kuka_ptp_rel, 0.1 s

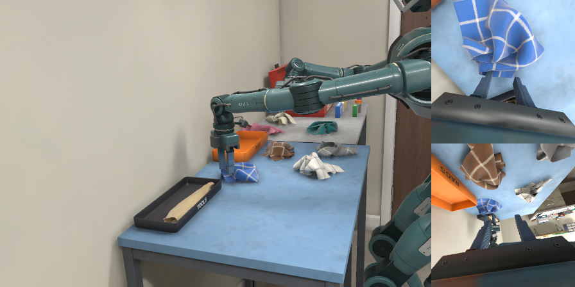R joints 61 41 -54 90 107 -72 -52, 506 -90 177, 0 77 -64, -100 0 0, 50. L joints 81 20 -90 42 86 -82 -108, 627 226 46, 0 1 -100, -77 64 0, 46. Torso joints 373. Base. Camera 124 1398 499, 40 -87 -28, -92 -40 -7

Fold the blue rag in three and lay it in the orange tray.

L: PTP_REL {A1 0.03, A2 -0.48, A3 0.05, A4 -0.55, A5 -0.03, A6 -0.05, A7 -0.07}
